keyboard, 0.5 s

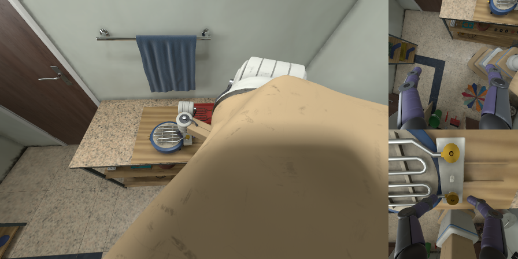R -28 663 407, 1 100 0, 100 -1 0, 59, tips 0 -40 146, 0 36 147. L -360 197 -198, -25 90 35, 94 15 29, 126, tips 0 75 146, 0 -74 147. Base. Head -63 55. Camera 787, 1 82 57, 100 -2 0

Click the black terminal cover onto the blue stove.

R> d6 r10 w3 z7 thumb 0 3 0 index 0 -1 0
